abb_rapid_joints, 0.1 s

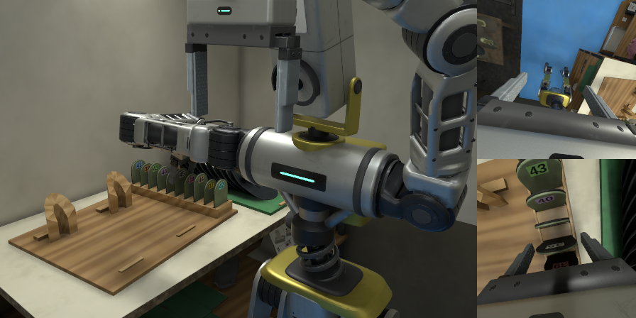R joints 96 80 93 91 107 81 -90, -191 -642 110, 3 -29 -96, -99 -11 0, 91. L joints 157 6 -131 56 157 -111 37, 395 84 531, 0 0 -100, 0 -100 0, 110. Torso joints 459. Base. Camera 753 372 628, -74 -59 -31, -63 78 1
T_ROB_R: MoveAbsJ [96.3,80.3,93.0,91.2,106.6,80.5,-90.5], vmax, fine, tool0;
T_ROB_R: g_MoveTo 90.9;
T_ROB_L: MoveAbsJ [156.5,5.6,-131.2,55.6,157.5,-110.8,37.1], vmax, fine, tool0;
T_ROB_L: g_MoveTo 110.0;
Set_torso [458.6];
Set_base [0.0,0.0,0.0];

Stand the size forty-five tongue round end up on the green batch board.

T_ROB_R: MoveAbsJ [96.3,80.3,92.9,91.2,106.6,80.5,-90.6], vmax, fine, tool0;
T_ROB_R: g_MoveTo 51.6;
Set_base [-0.1,0.0,0.0];
